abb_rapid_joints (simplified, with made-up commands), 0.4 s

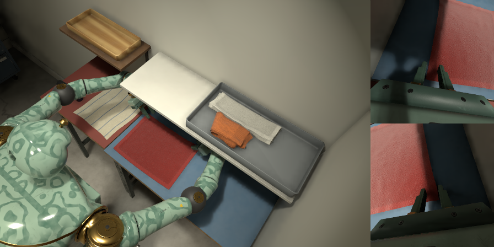R joints 81 29 -67 46 -105 94 -109, 650 -199 813, -1 59 -81, 100 1 -1, 30. L joints 86 22 -83 50 -85 77 -95, 647 89 815, -1 -64 -77, -100 0 1, 29. Torso joints 234. Base. Camera 96 -479 1960, 45 29 -84, 60 -80 5
T_ROB_R: MoveAbsJ [80.7,28.7,-66.9,46.5,-104.5,93.7,-108.9], v10, fine, tool0;
T_ROB_R: g_MoveTo 29.9;
T_ROB_L: MoveAbsJ [85.7,22.0,-82.8,50.3,-85.5,77.2,-95.3], v10, fine, tool0;
T_ROB_L: g_MoveTo 28.7;
Set_torso [234.4];
Set_base [0.0,0.0,0.0];

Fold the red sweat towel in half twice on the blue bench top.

T_ROB_R: MoveAbsJ [80.0,26.5,-67.3,42.3,-104.1,93.0,-111.9], v50, fine, tool0;
T_ROB_L: MoveAbsJ [83.6,22.3,-82.4,50.2,-85.3,75.0,-95.2], v50, fine, tool0;
Set_base [0.1,0.0,0.0];
